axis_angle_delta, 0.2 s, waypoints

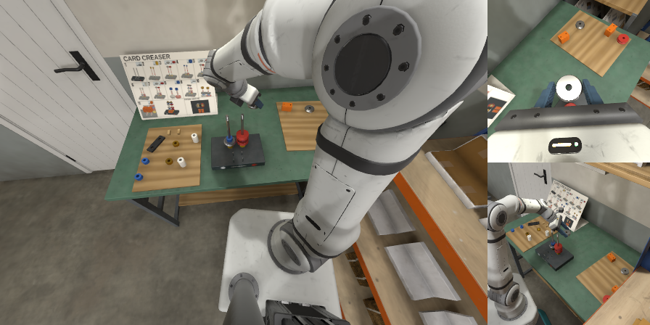R 508 166 250, 50 -40 -77, -62 -78 0, 54. Base. Camera -8 156 646, 53 5 -85, 9 -100 0

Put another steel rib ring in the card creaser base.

position: -2.2 3.9 1.2; rotation: 0.98 -0.10 -0.20 0.1; gripper: 4.4
base: 0.0 0.0 0.0
